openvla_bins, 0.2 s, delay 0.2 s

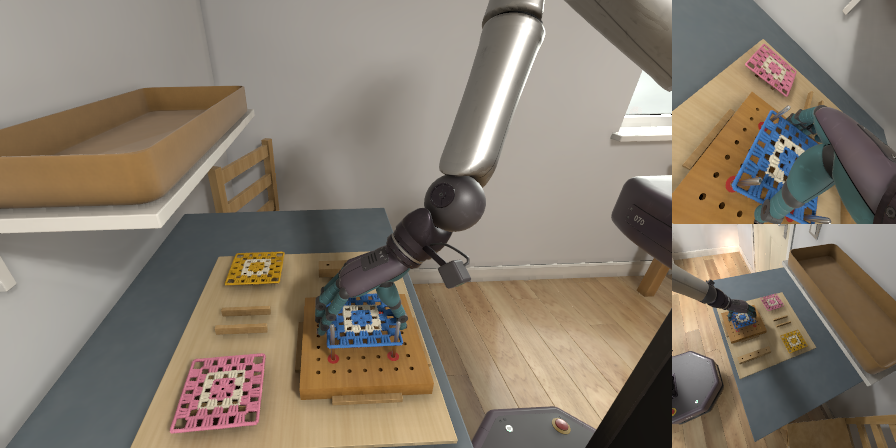R 39 159 530, -2 86 51, -100 1 -5, 96, tips 15 -17 120, 21 109 123, 4 106 126, -12 107 121, -28 101 104. Base. Camera 1263, -1 -87 -49

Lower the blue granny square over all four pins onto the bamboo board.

127 131 130 128 128 128 252 129 126 127 128 131 127 128 129 128 128 128 128 128 128 128 128 128 128
